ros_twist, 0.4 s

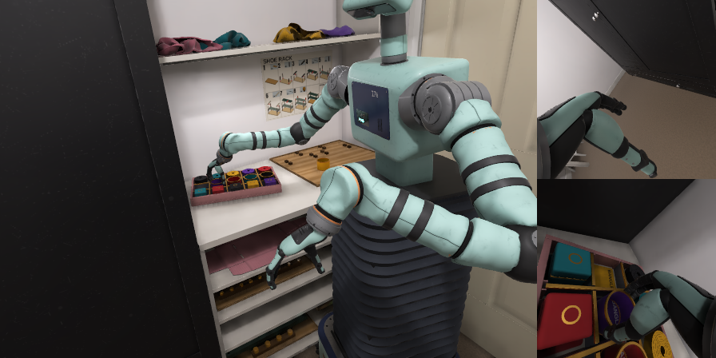R 511 -491 52, -1 0 -100, 66 -75 0, 54, tips 13 5 105, 18 72 105, 3 72 105. L 417 310 163, 0 0 -100, -100 0 0, 81, tips 13 10 103, 18 -89 104, 3 -90 105. Base. Camera 554 799 590, -18 -90 -40, -97 24 -9

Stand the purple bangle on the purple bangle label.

right_twist: {linear: {x: 0.001, y: 0.001, z: -0.001}, angular: {x: 0.00, y: 0.00, z: 0.00}}
right_gripper: {position: 0.062}
right_thumb: {thumb_x: 0.000, thumb_y: -0.018, thumb_z: 0.000}
right_index: {index_x: 0.001, index_y: 0.017, index_z: 0.000}
right_middle: {middle_x: 0.000, middle_y: 0.015, middle_z: 0.000}
left_twist: {linear: {x: 0.000, y: 0.000, z: 0.000}, angular: {x: 0.00, y: 0.00, z: 0.00}}
left_gripper: {position: 0.081}
left_thumb: {thumb_x: 0.000, thumb_y: 0.000, thumb_z: 0.000}
left_index: {index_x: 0.000, index_y: 0.000, index_z: 0.000}
left_middle: {middle_x: 0.000, middle_y: 0.000, middle_z: 0.000}
cmd_vel: {linear: {x: 0.000, y: 0.000}, angular: {z: 0.000}}
